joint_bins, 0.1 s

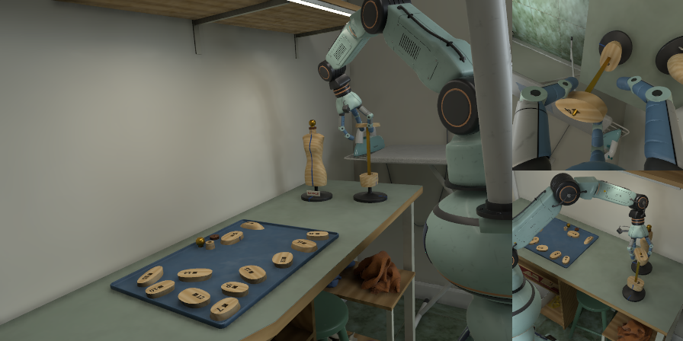R joints 38 39 71 -20 69 -16, 408 -437 258, -28 -28 -92, 94 -26 -20, 66, tips 0 -41 147, 35 20 147, -36 21 147. Torso joints 295. Base. Camera -131 950 419, 58 -79 -19, -81 -58 -9

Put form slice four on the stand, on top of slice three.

128 123 138 126 118 119 106 128 129 128 126 127 127 130 128 128 128 128 128 128
